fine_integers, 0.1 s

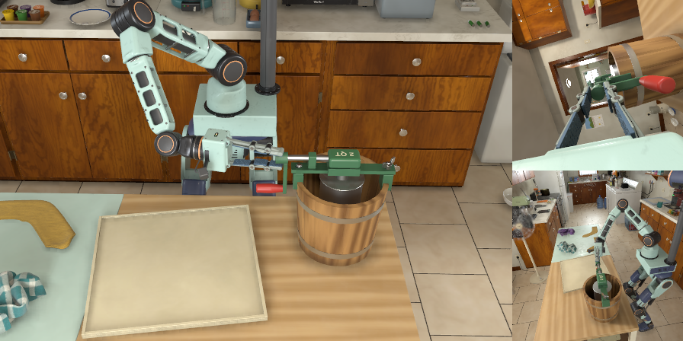R 488 155 282, 20 98 0, 1 0 -100, 29. Base. Camera 1650 132 1117, -80 -2 -60, -2 100 0
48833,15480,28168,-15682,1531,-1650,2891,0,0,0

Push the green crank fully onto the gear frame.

48834,15321,28168,-15674,1537,-1669,5012,0,-7,-2
